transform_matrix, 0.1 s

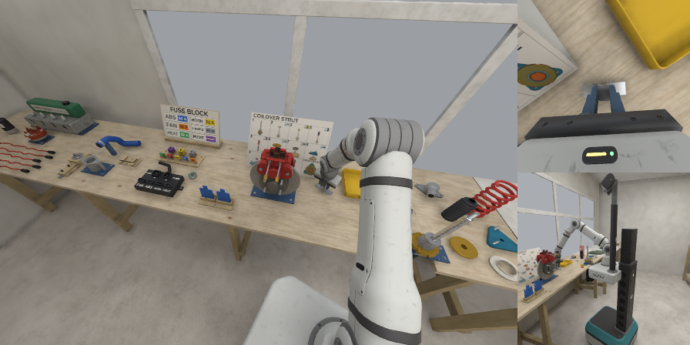R 659 196 36, 30 -6 -95, -21 -98 0, 19. Base. Head 31 48. Camera -8 191 765, 58 34 -74, 51 -86 0
matrix: 0.930 -0.212 0.300 0.659 -0.202 -0.977 -0.063 0.196 0.306 -0.002 -0.952 0.036; gripper: 0.019
base: 0.000 0.000 0.000
head: 0.536 0.831

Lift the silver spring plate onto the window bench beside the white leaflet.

matrix: 0.933 -0.212 0.292 0.658 -0.201 -0.977 -0.067 0.195 0.300 0.004 -0.954 0.030; gripper: 0.036
